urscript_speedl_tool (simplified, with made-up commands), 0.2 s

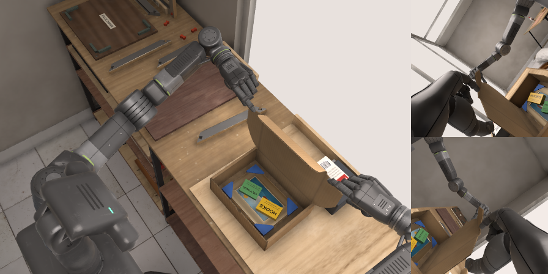R 339 889 429, -32 71 63, -69 -63 36, 44, tips 15 6 124, 15 88 125, 6 44 74, -10 40 66, -21 40 59. L 123 890 706, 52 71 -47, -18 63 76, 45, tips 15 -6 125, 15 -87 125, 6 -44 74, -10 -40 66, -21 -39 59. Base. Camera 1158, 0 83 55, 100 0 0

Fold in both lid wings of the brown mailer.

right: speedl(in_tool([-0.024, -0.008, 0.152, -0.03, -0.01, -0.06]), a=5)
right: rq_move(136)
right: set_thumb([0.000, 0.000, 0.000])
right: set_index([0.000, 0.000, 0.000])
right: set_middle([0.000, 0.000, 0.000])
right: set_ring([0.000, 0.000, 0.000])
right: set_little([0.000, 0.000, 0.000])
left: speedl(in_tool([-0.023, 0.008, 0.150, 0.02, -0.02, 0.06]), a=5)
left: rq_move(137)
left: set_thumb([0.000, 0.000, 0.000])
left: set_index([0.000, 0.000, 0.000])
left: set_middle([0.000, 0.000, 0.000])
left: set_ring([0.000, 0.000, 0.000])
left: set_little([0.000, 0.000, 0.000])
set_base([0.000, 0.000, 0.00])
